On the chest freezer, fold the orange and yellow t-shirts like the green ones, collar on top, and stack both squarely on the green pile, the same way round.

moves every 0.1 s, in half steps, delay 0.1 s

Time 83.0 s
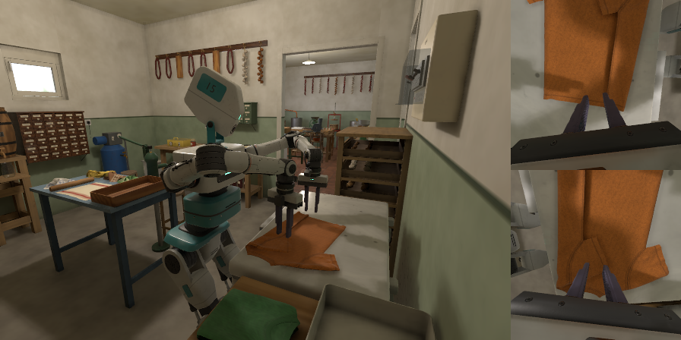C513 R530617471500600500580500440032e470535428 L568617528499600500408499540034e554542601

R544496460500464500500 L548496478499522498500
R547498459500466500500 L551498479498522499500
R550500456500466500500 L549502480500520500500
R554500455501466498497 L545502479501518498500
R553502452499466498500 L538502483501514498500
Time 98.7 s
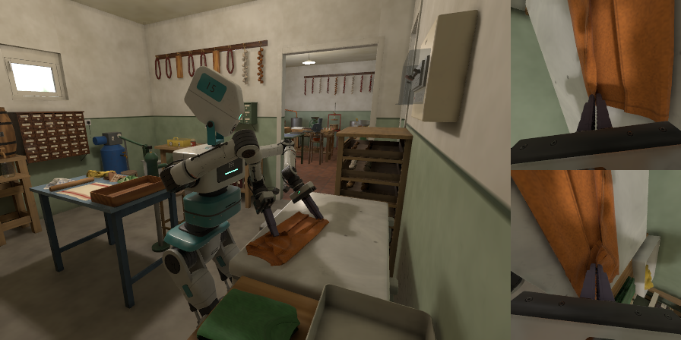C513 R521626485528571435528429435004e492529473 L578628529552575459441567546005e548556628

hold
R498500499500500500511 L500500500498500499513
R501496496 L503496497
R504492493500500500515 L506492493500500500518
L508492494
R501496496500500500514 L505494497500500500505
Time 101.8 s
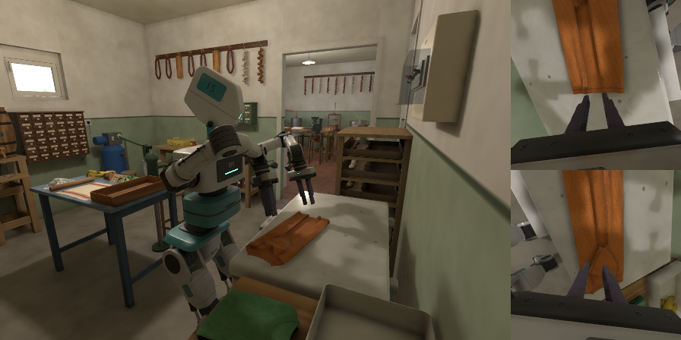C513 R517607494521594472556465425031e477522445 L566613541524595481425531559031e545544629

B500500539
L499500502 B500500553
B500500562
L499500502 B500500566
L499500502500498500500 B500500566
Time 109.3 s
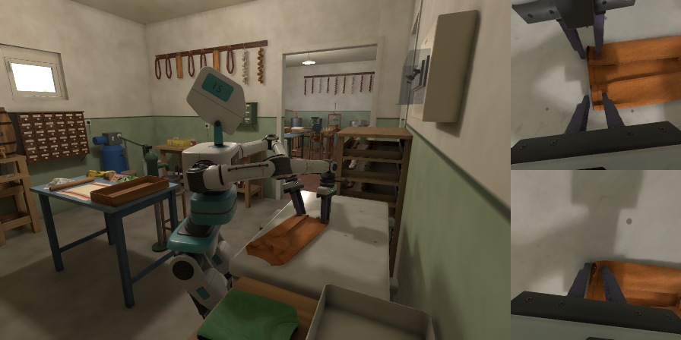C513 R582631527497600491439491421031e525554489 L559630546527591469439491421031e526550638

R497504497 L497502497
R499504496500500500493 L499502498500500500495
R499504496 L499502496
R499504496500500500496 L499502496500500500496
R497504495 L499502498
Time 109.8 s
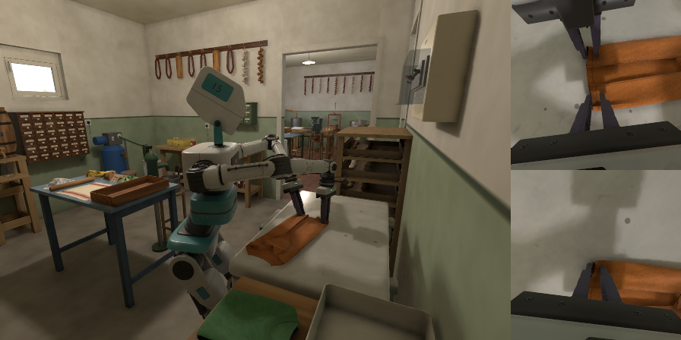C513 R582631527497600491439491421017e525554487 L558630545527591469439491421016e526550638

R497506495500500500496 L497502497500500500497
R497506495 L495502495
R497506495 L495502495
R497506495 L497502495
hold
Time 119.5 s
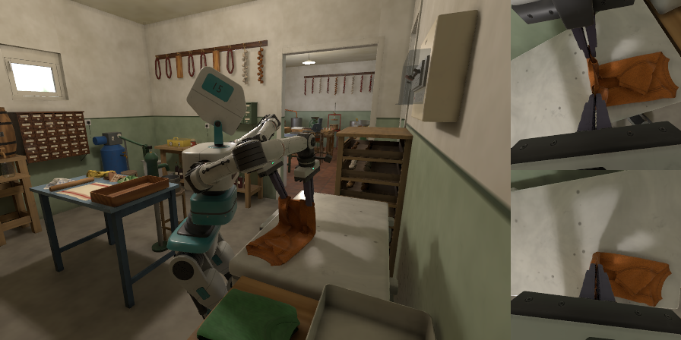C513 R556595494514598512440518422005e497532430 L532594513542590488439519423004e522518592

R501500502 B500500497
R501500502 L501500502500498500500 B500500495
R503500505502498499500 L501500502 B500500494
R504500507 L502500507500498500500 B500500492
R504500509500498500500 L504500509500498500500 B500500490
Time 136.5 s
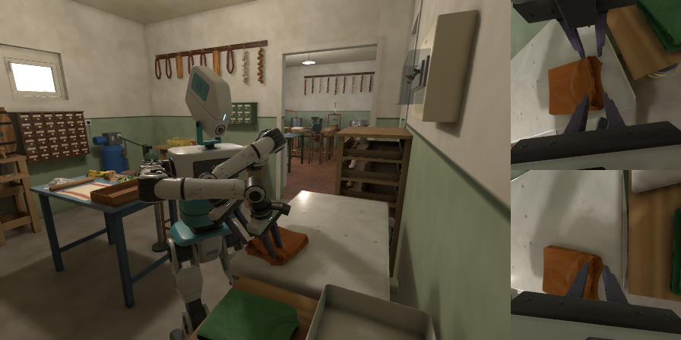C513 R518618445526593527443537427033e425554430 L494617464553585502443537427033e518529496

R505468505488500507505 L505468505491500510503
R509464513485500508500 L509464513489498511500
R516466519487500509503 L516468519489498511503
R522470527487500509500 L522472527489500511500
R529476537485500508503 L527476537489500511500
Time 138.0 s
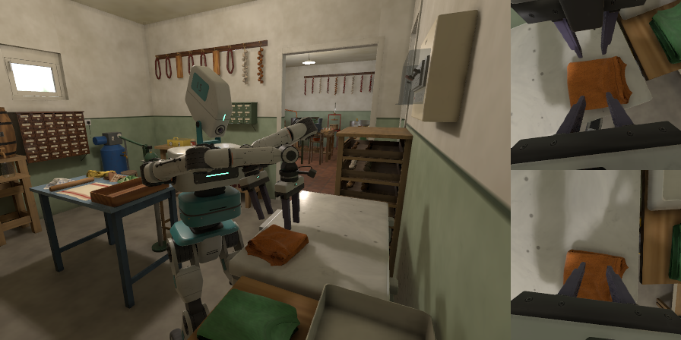C513 R534604466508600499439505421050e454539456 L511604486531593479438503422050e555520531

B500500501
B500500509
B500500524
R501500502 L502500501 B500500541
B500500554
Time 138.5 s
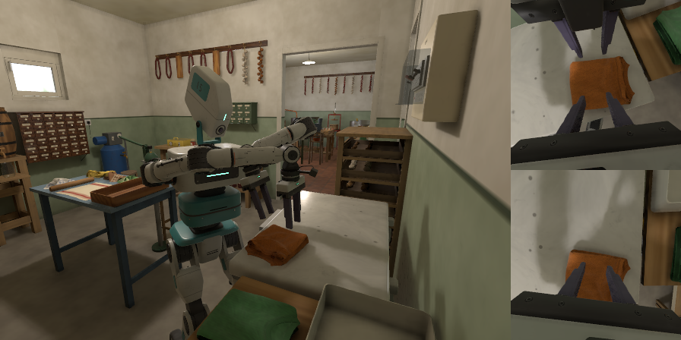C513 R537604469508600500441505419050e457540456 L513604488532593481441504420050e556520534

R501500502 L501500502500498500500 B500500562
B500500565
B500500563
B500500556
B500500545
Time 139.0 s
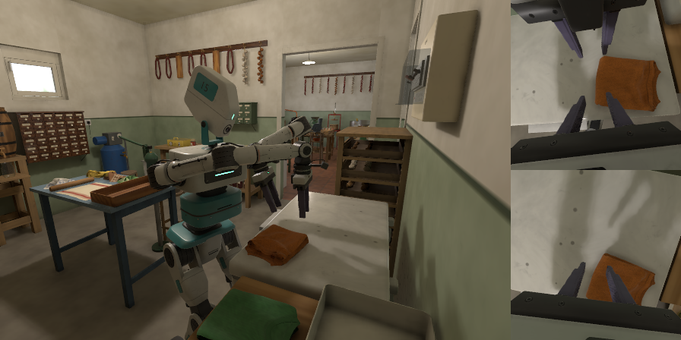C513 R552604496508600502464504407050e480540465 L525604508536593490464504407050e554520566

B500500531
B500500514
R499500496 L499500498
hold
hold
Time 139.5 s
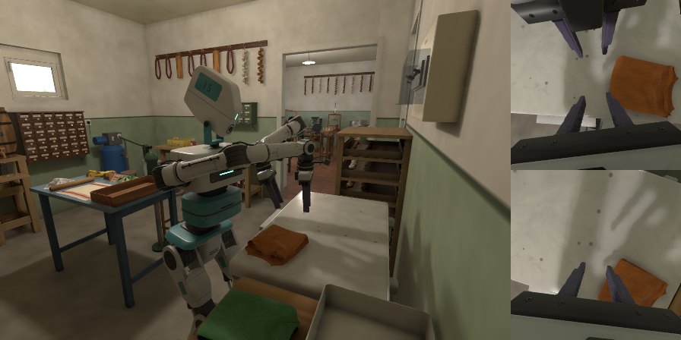C513 R556604504508600502471504404050e484539466 L527604515537593493471504404050e552520572

hold
R499504498500502500500 L501504498500502500500
R496508491498506501497 L500508494498506499500
R495514482497510503500 L501514490496510501500
R491522479495512505500 L501520488495514503497
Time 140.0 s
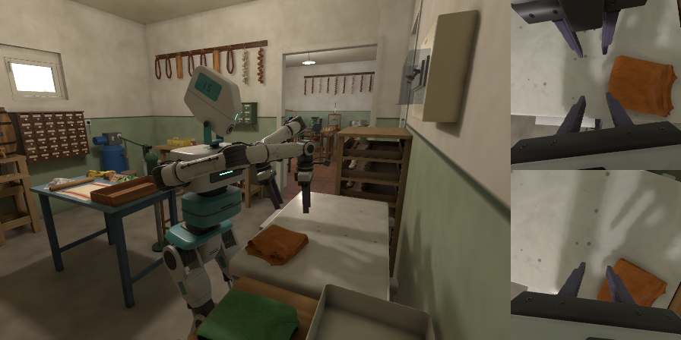C513 R555605503507600501468503405049e484540465 L527605514537593490468503405050e553521572

R488526474495516505500 L500524485493516502500
R487528472495518505500 L499526481491516502500
R488530470495518505500 L499526481491518502500
R490528470495518505500 L500526484494518500500
R490528470495518505500 L500526484494518500500
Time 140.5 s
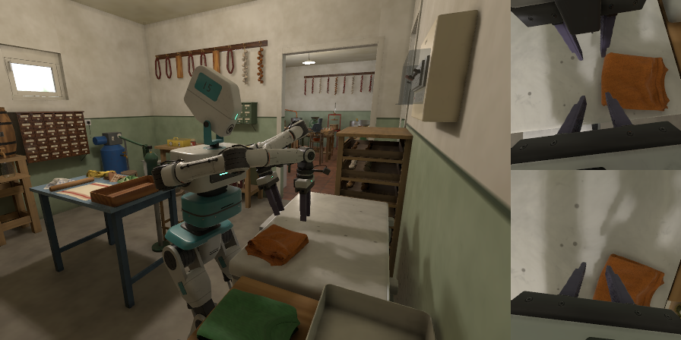C513 R552612496503600496455498411047e484542463 L527611510533592480455497411047e556526573

R487528472495518505497 L501526482493518502500
R489526472495516505500 L501524482493516502497
R490524475495514505500 L500522485493514502500
R493518481495512503500 L499516489496512501500
R495510488498508501500 L500510494496508501500
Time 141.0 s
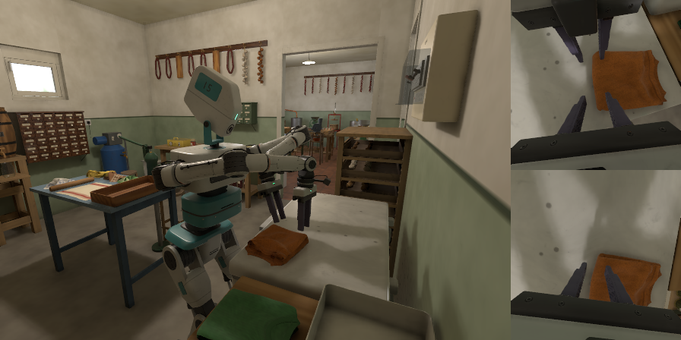C513 R549619488498600491441491420044e484544461 L527618505527591470441491419044e559533576

hold
L500500500500500500500
hold
hold
hold
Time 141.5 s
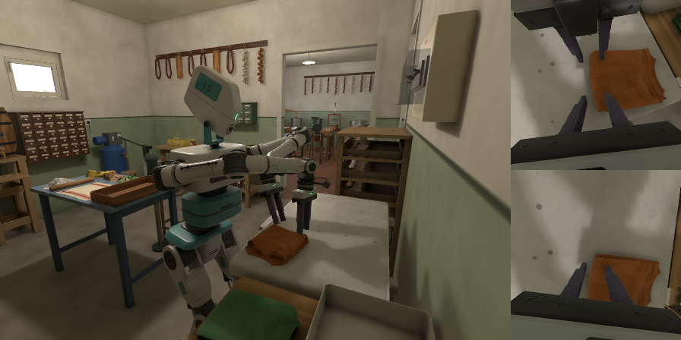C513 R549621487497599490438490422044e484545460 L527620504526591467439489422044e560534576

hold
R500504500 L500504500
R500508500 L500508500
R500512500 L501512498
R498516499 L499516498e499502489
R498520499 L499518498
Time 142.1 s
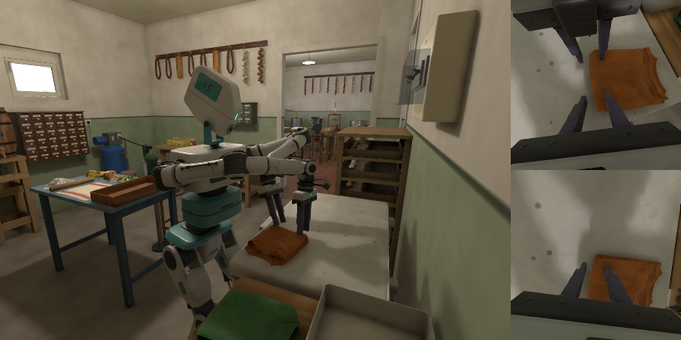C513 R548623487496599490439490422044e484546460 L527622504526591468439490422044e560535575

R501520498 L499518498
R501518498 L498520499
R498518499 L498520499
R498520499 L499520498
R501518498 L499518498
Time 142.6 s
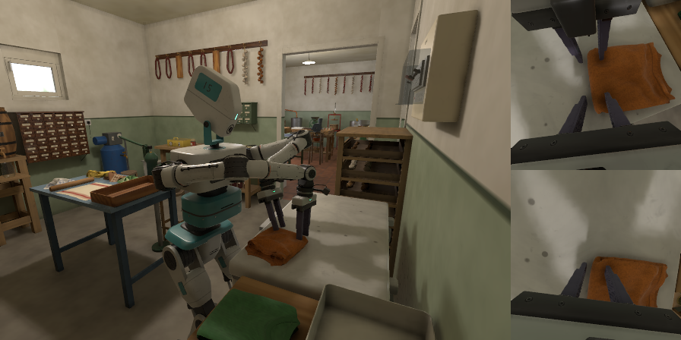C513 R548629486496599490438490422044e484549460 L526628503526591468439490422044e561539572

R501514498 L499512498
R500510500 L500508500
hold
hold
hold
hold
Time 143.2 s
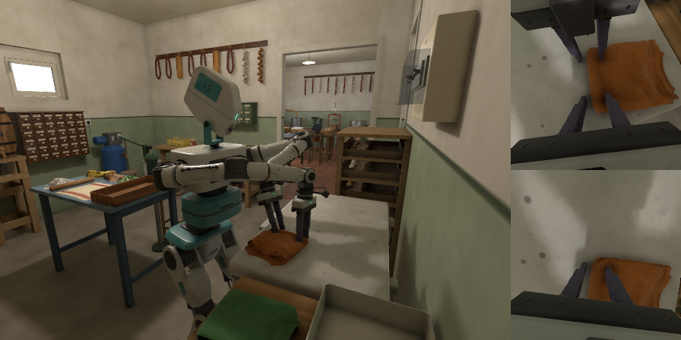C513 R548630486497599489439490422044e485550460 L526629503526591467439489422044e561540571

hold
R498504499 L499502498
R497504497500500500496 L499502496500500500496
R495504495 L497502495
R495504495
R497502495 L497502495
R497502495502500501496 L497502495502500501496
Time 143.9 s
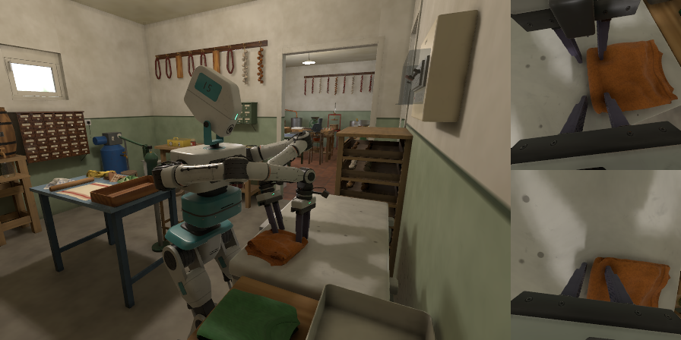C513 R548630485497599489439489422040e484549459 L526629502526591467439489422040e561540570

R497504495 L497500497
R497504495500500500496 L497502497500500500496
R495502495 L497502495
R495502495500500500496 L497502495500500500496
R494502492 L494500492
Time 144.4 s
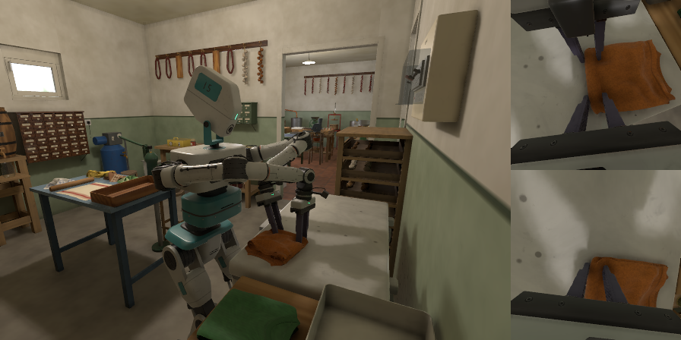C513 R547630484497599489439489422028e483549457 L525629501526591467439489422028e561540568

R492502490502500501496 L492500492502500501496
L493502494
R499504498500500500496 L499502498500500500496
hold
R500504500500500500496 L500504500500500500496
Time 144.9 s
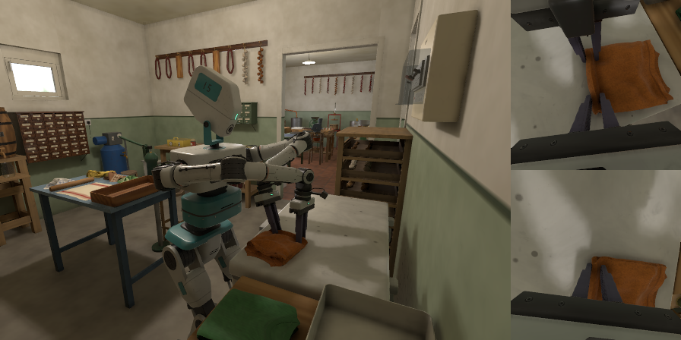C513 R546630483497599490439490422021e483548456 L524629500526591467439489422020e560540566

L500504500
R500504500500500500496 L502502501502500501496
Le497492497
R498504499502500501496 L500504500500500500497
hold
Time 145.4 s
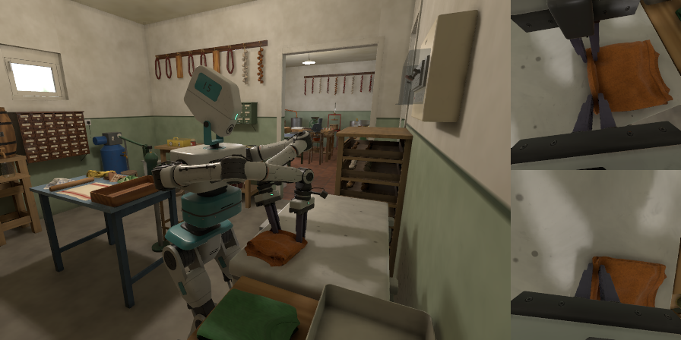C513 R546630483497599489439489422015e483548456 L524629500526591467439489422013e560539566

R501506498499502502497 L499504502502500501497
hold
R498506499500500500497 L499504502500500500497
hold
R499506498
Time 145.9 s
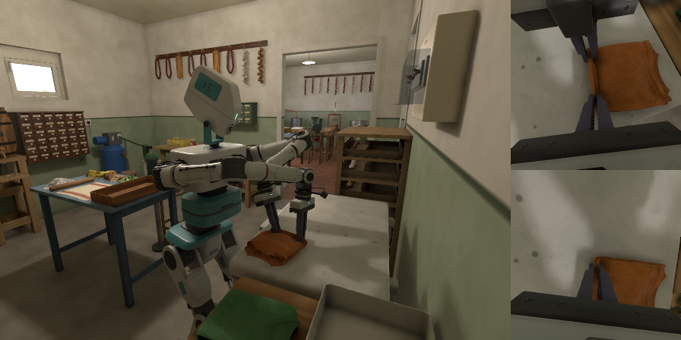C513 R546630483497599489439489422010e483548456 L524629500527591467439489422007e560539566

hold
R499506498499500502497
hold
hold
hold
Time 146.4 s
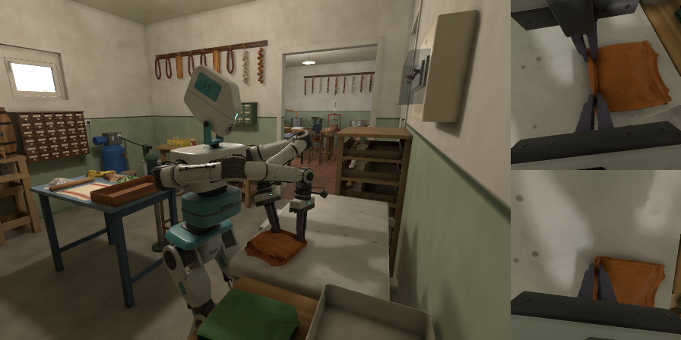C513 R546629483496599489439489422009e483548456 L524629500527590467439489422007e560539566

R498506499502500501500 L499502502
R498502499 L500498500
R499496498 L500494500504502499500
R499490498502500499500 L499488502
R499484498 L500482500502500499500
R498476499503500497500 L499476498505498497500
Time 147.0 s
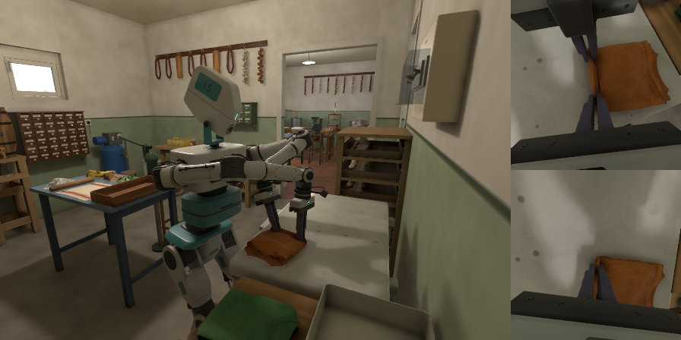C513 R545628482497600491439491422008e482547454 L524627500527591468438491422007e559537566

R499468498505500497500 L497468497505500495500
R497462495505500495500 L495462495505500497500
R495460495505500495500 L497460495505500497500
R495458495505500495500 L495458495505500495500
R494456492505500497500 L494456492505500495500e478464488
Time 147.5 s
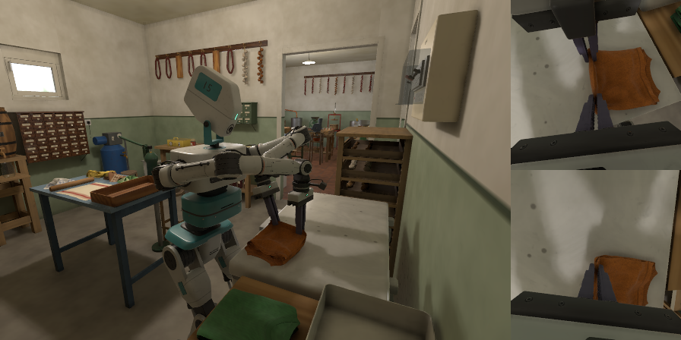C513 R545619482501600495438497421008e478542450 L523618499530591472438496421007e557531564

R492454490507500498500 L492456490507500496500
R492454490507500496500 L492456490507500496500
R492460490505500495500 L492460490505500495500
R495474495 L495474495
hold
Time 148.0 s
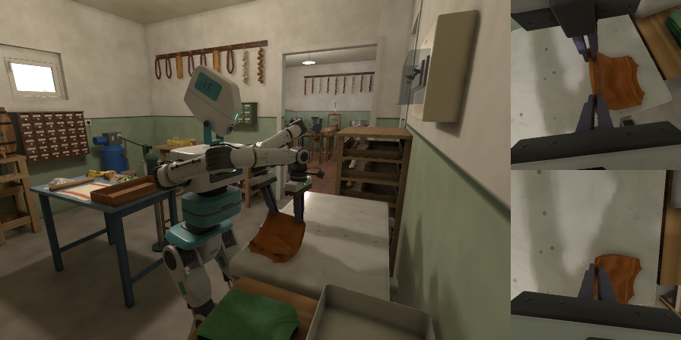C513 R543607479505600501438504421008e473537444 L521606496534591478438503421007e551523560

hold
hold
hold
hold
R495482495503500497500 L497480495503500497500
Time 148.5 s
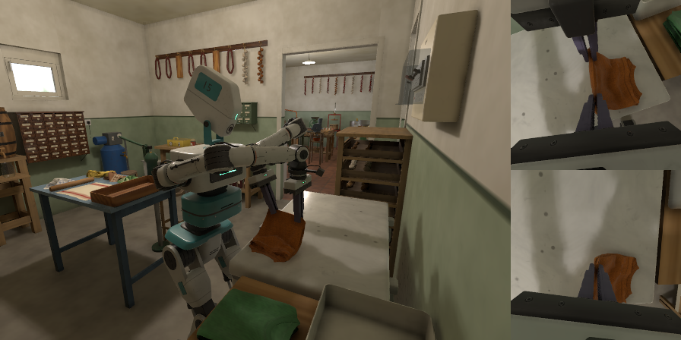C513 R543606479505600501438504421008e472536444 L521605496534591478438504421007e551523560

R491460487505500495500 L493460488505500495500
R488450484507500496500 L488452484505500495500
R488452484507500496500 L488454484507500496500
R488454484505500495500 L488454484507500496500
R486452482505500495500 L484452481505500495500
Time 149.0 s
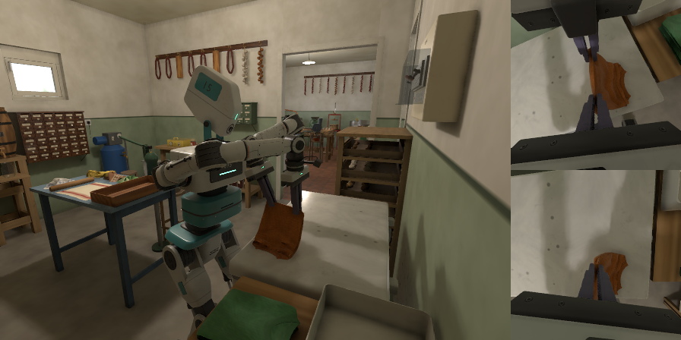C513 R540595475509599506439510422008e467533439 L518594493537591483439510422007e546518557

R484450481505500495500 L484452481505500495500
R485452479505500495500 L484452481505500495500
R485452479507500496500 L485452479506500493500
R483452479507500498500 L483450479506500493500
R483452479505500497500 L483452479505500495500
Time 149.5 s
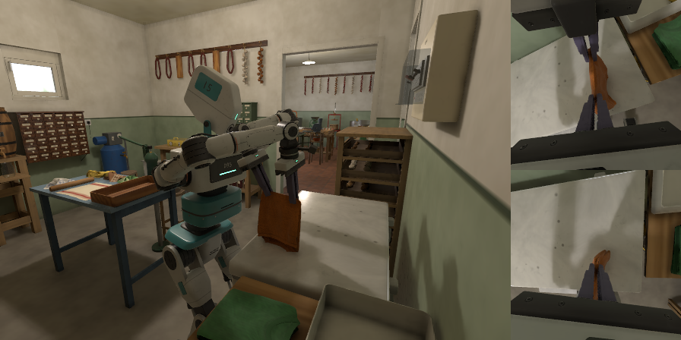C513 R535580469514598512439518423008e457528433 L513579486542590488440518423007e536511549

R483454479505500495500 L483456479505500497500
R485462479 L484462481505500497500
R486468482503500497500 L486468482503500497500
R491474487 L491474487503500497500e469484493
R492480490502500499500e488490499 L492478490e471480500
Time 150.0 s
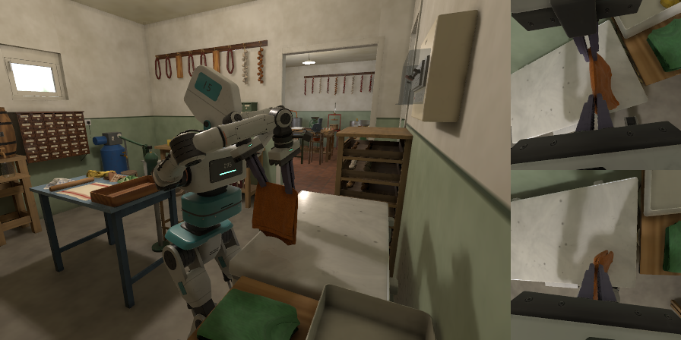C513 R531570465517597515440523423008e452526431 L510569482544589492440523423007e529508545

R495486495 L494486492501500498500e477484502
R497492497 L497492495e484486504
R499496498
hold
R500500500
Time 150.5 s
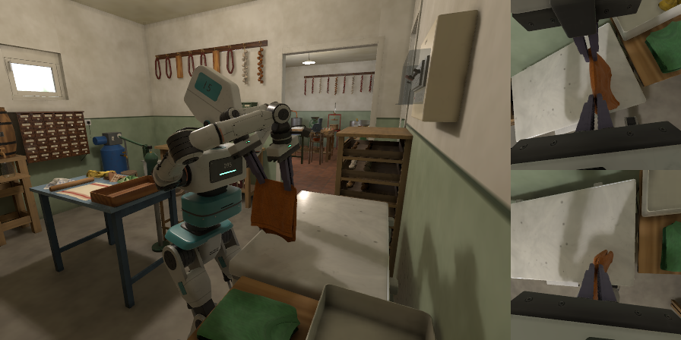C513 R530567463517597516440524423008e450525431 L509566480545589492440524423007e523504545

hold
hold
B500500495
B500500483
R500500500502500499500 B500500468
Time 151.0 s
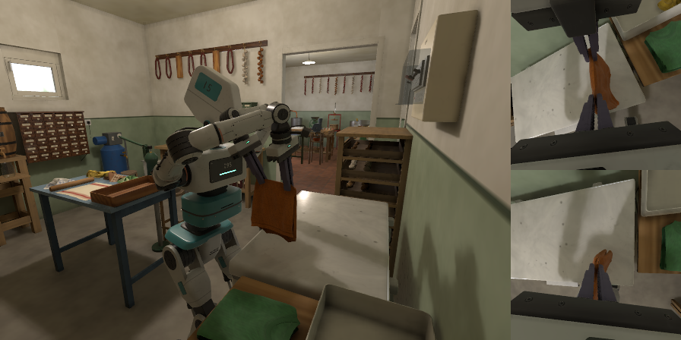C513 R529567462517597516439523424008e450525431 L508567480545589492439524424007e524504545

R497500497 B500500454
L497500497 B500500443
B500500435
L498500499501502498500 B500500432
R500500500500502500500 B500500433
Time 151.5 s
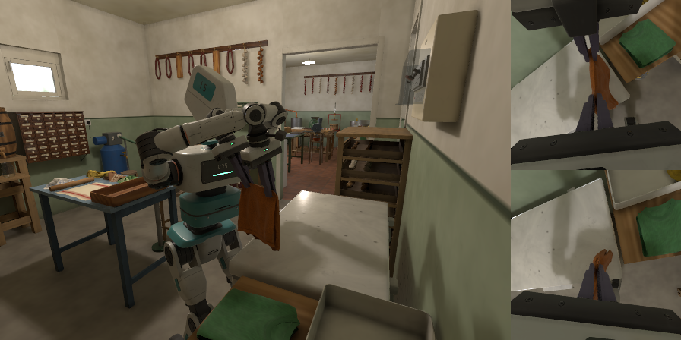C513 R511567446521597513425525438008e428525430 L493567467543589483425524438007e522504529

B500500438
B500500446
L502498501 B500500458
R502500501499500502500 B500500473
B500500488
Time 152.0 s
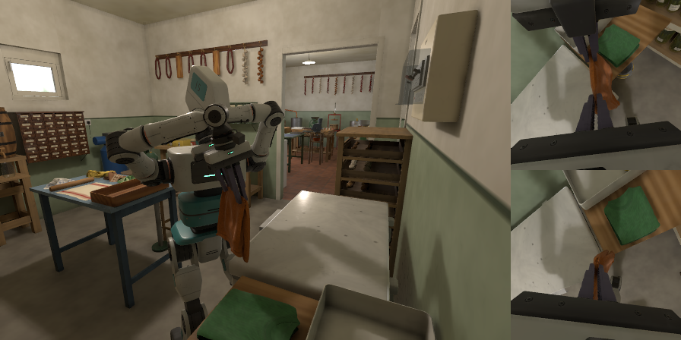C513 R488567433523597508414524456008e402525437 L476566457539588474414525456007e516504510

R504500501 L503500503
hold
L500500500
hold
L500500500502500501500
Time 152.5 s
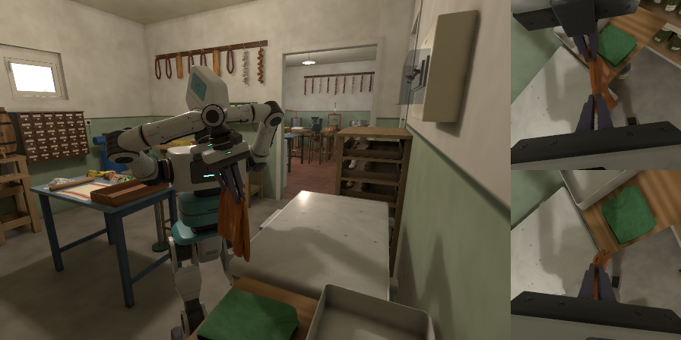C513 R489568433523597508413524456008e402525437 L476566458538588473414524456007e517504510

hold
hold
hold
R499500498 L501500498
R499500496501500498500 L501500496500502500500
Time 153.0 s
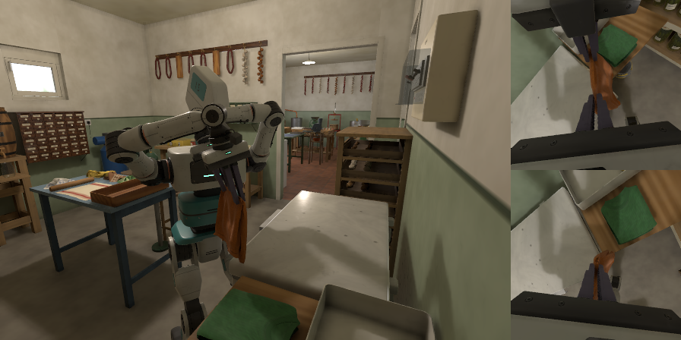C513 R489567433523597508413524456008e402525437 L476566458538589474414524456007e517504510

R498500491501502498500 L500500492501504498500
R497498487501504498500 L499498489501504498500
R497498482501506496500 L500498485501504498500
R496498478501506496500 L503498482501506496500
R495498474501508496500 L502498478502508494500
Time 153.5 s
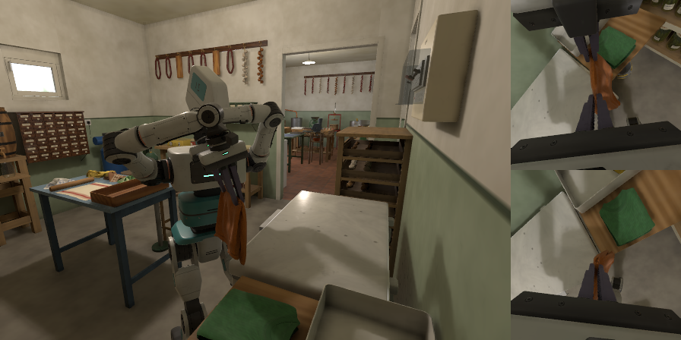C513 R488567429526596508412527460008e400526436 L476566454539588473412527460007e516505509

R495498472504510495500 L503498474502510494500
R496498468504510495500 L504498470502512494500
R496498462502512494500 L505498466504512495500
R497498458502514492500 L508498463504512495500
R496498455502514492500 L509498461502514492500
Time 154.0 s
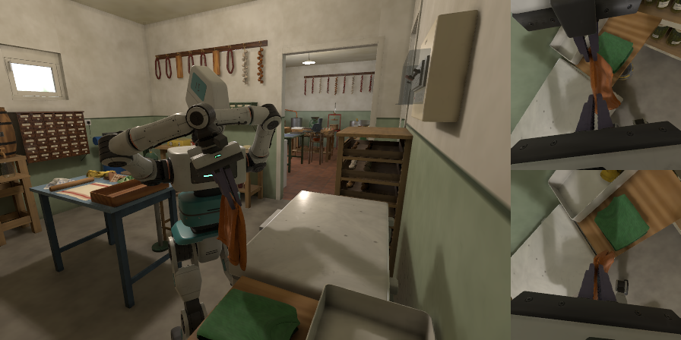C513 R487567419532595507410533470008e397528435 L478566445541587472410532470007e513508505

R498498456502514492500 L511498460500516492500
R500498456500514492500 L511498460500516492500
R502500457500514492500 L513498460502514492500
R502500457502514492500 L516498459502514492500
R504500455503516490500 L517500459500514492500
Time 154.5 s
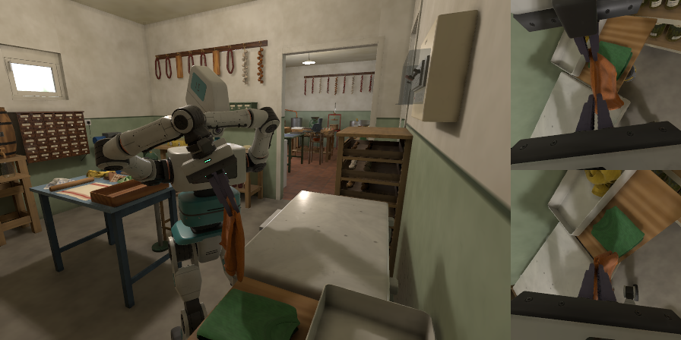C513 R486566407540592504410540483008e396531433 L481565434543584467410540483007e511511502

R506500456501516490500 L519500460500514492500
R507500458500514492500 L521500460501516490500
R509500459500514492500 L521500460501516490500
R511502460500514492500 L523502461500514492500
R511502460500516492500 L526502459500514492500
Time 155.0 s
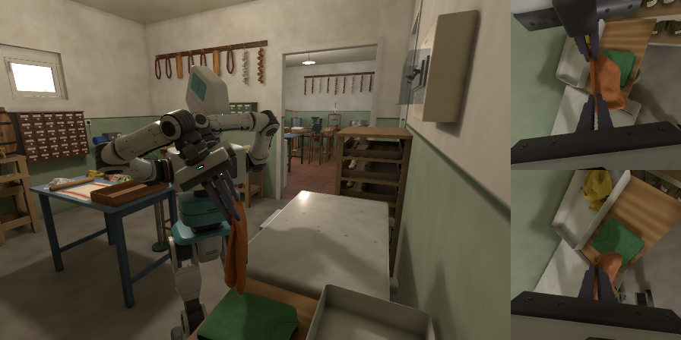C513 R488566396547588500412547494008e396533433 L486565424545581462412547495007e511513500

R513502460498516491500 L528502460498516491500
R515502461498514491500 L528502460498516491500
R517502461498514491500 L529502462500514492500
R519502462498514491500 L532502461500514492500
R519502462498514491500 L533502462498514491500
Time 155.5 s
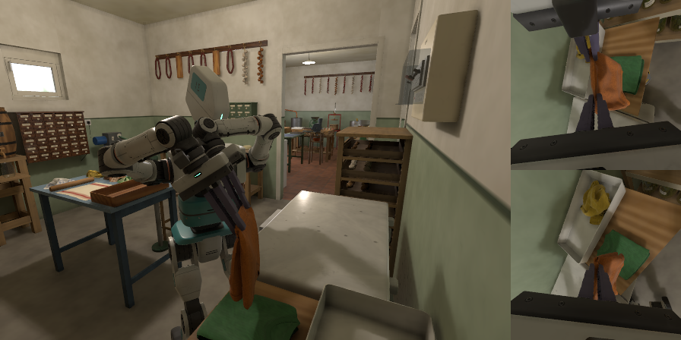C513 R493567384554584491416554507008e399535432 L495566411546577455416554508007e514517498

R521504462498516491500 L535504462498514491500
R522504465498516491500 L535504462498516493500
R522504465498514491497 L535504462498516493500
R525504463498514491500 L537504463498514491500
R527506464498514491500 L540504461496514491500
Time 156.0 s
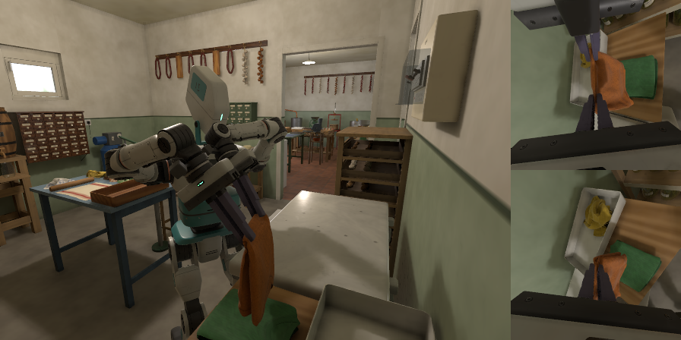C513 R498568375558580484422560517008e403537432 L504567402545573449422560517007e518519497

R529506464498516491500 L542506462496514491500
R530504467496516491500 L543506464498514491500
R527504470496514493500 L540506467498514493500
R526506472498512493500 L538506469498512493500
R526506474498510493500 L535504472498510493500
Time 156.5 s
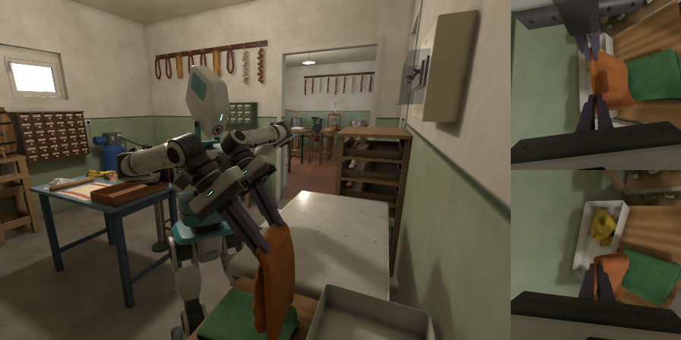C513 R507570365561574473430567526007e413540433 L517569391543568441430567526007e525524496

R523504477498510493500 L530504475497510495500
R519502483497510495500 L526502480497508495500
R518502486497508497500 L523502484497508497500
R514502487499506496500 L518502486499506498500
R511502491 L515502490499504498500
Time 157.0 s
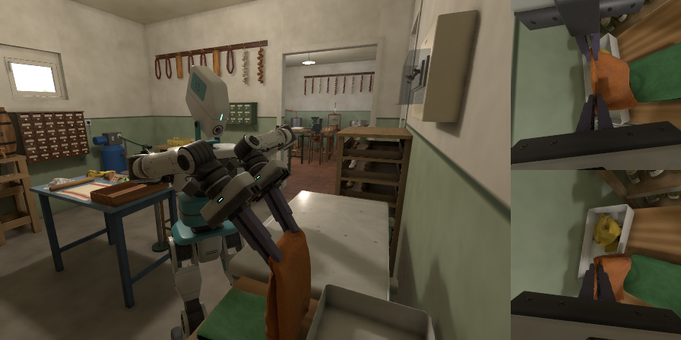C513 R512571361562571467435570529007e418541434 L523570386541565436435570530007e528526496

R507500491499504498500 L508502492
R505500495 L505500497501502498500
hold
L500500500
hold
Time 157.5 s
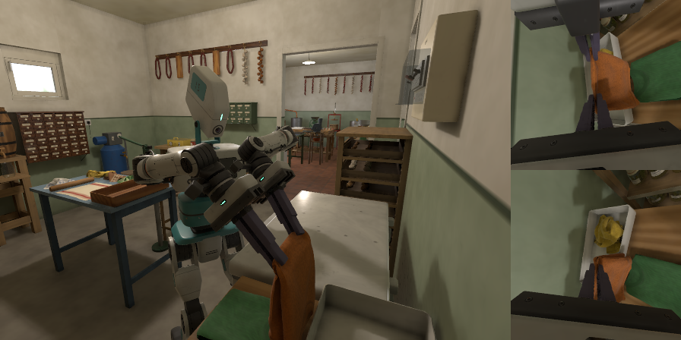C513 R513571359562570466436571530007e421542435 L525570384541565436436571531007e529527496

hold
hold
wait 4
R502512501 L502512501
R504524499 L502524499
R505530497 L505530497
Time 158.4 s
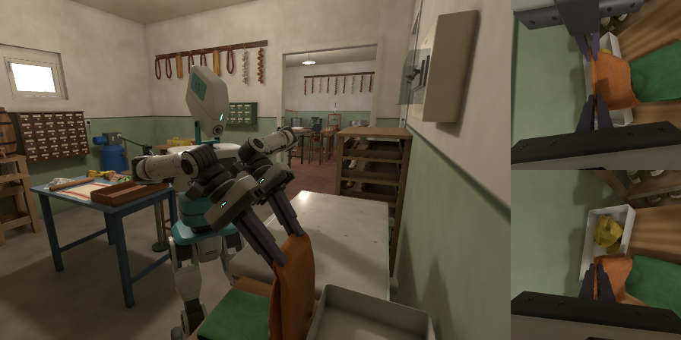C513 R514574359562570466436571530007e420543434 L525573384541565436436571531007e530528496

R503526497 L505526497
R502524499 L502522499
R504520499 L502520499
R505518497 L504520499
R505518497 L507518498
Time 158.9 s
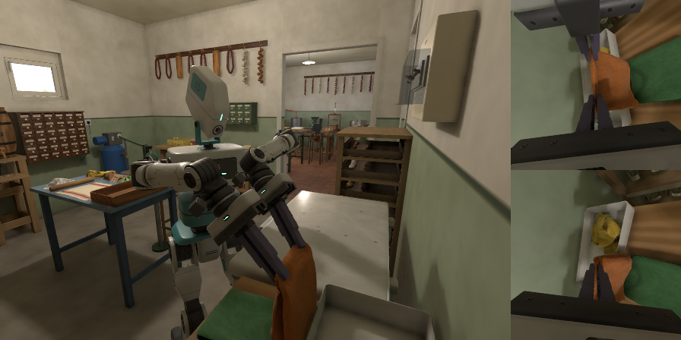C513 R515580359562570466436571530007e420546433 L527579383541565436436571531007e531531495

R505516497 L507516498
R505512497 L505512497e500500500
R500510500 L498510501e498496501
R493512504 L491510504
R488512505 L488512505
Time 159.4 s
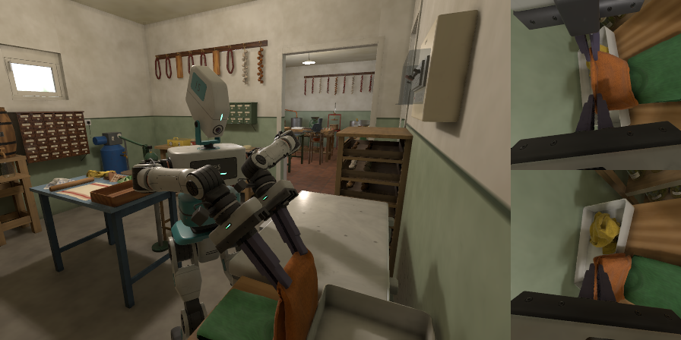C513 R515584358562570466436571530007e420548433 L527583383541565436436571531007e531531495

R486512505 L488512507
R486512506 L485512508
R486512506 L486512506
R484512506502500501500 L483514508
R483514508 L483514508
